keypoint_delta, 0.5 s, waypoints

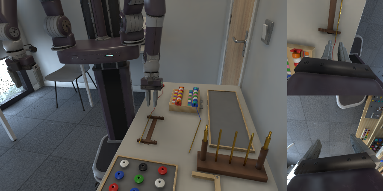R -534 316 738, 0 100 0, 100 0 -3, 94. L 3 462 739, -6 98 -20, -96 0 28, 22. Base. Camera 519, -4 49 87, 100 8 0

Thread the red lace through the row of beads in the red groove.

R500500500499500500499500500 L496542488499499501500500502 B500500500
